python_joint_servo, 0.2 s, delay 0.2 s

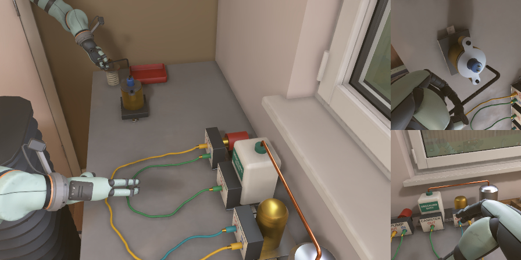R joints -13 41 -1 137 48 -57 89, 383 -240 245, 36 70 -62, 89 -45 2, 81, tips 13 -10 103, 18 89 104, 3 90 105. L joints -2 94 -34 109 -38 34 -108, 363 356 203, 48 -87 -9, 0 -10 100, 0, tips 15 -31 90, 16 -43 92, 6 -38 52. Torso joints 313. Base. Camera 449 -720 751, 16 76 -63, 98 -20 1
right.servo_j([-0.233, 0.713, -0.010, 2.396, 0.842, -1.000, 1.559])
right.gripper.move(0.081)
right.move_thumb(0.013, -0.010, 0.103)
right.move_index(0.018, 0.089, 0.104)
right.move_middle(0.003, 0.090, 0.105)
left.servo_j([-0.031, 1.646, -0.592, 1.894, -0.656, 0.598, -1.891])
left.gripper.move(0.000)
left.move_thumb(0.015, -0.031, 0.090)
left.move_index(0.016, -0.043, 0.092)
left.move_middle(0.006, -0.038, 0.052)
torso.move(0.313)
base.move(0.000, 0.000, 0.000)

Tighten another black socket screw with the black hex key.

right.servo_j([-0.232, 0.714, -0.010, 2.395, 0.843, -1.000, 1.559])
left.servo_j([0.246, 1.693, -0.973, 2.141, -0.651, 0.015, -1.382])
left.move_thumb(0.016, -0.038, 0.086)
left.move_index(0.018, -0.035, 0.085)
left.move_middle(0.006, -0.038, 0.053)
